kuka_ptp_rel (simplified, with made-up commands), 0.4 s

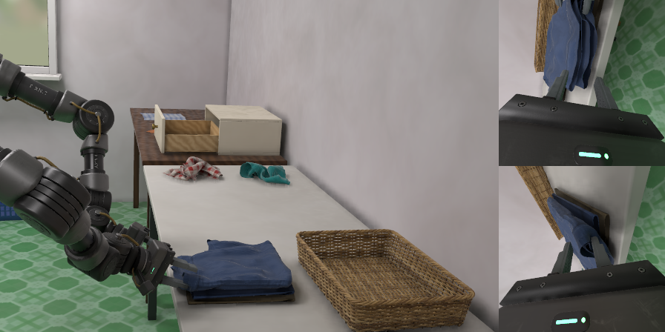R joints 62 20 -123 80 30 -45 5, 654 -91 62, 86 28 -42, -44 0 -90, 36. L joints 69 6 -146 82 31 -61 -153, 604 35 41, 86 -28 -43, -45 0 -89, 49. Torso joints 801. Base. Camera 508 -1363 666, 21 95 -24, 98 -20 6

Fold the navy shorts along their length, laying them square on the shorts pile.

R: PTP_REL {A1 -0.20, A2 -0.55, A3 0.49, A4 -1.06, A5 -0.82, A6 0.42, A7 0.50}
R: GRIP(24.0)
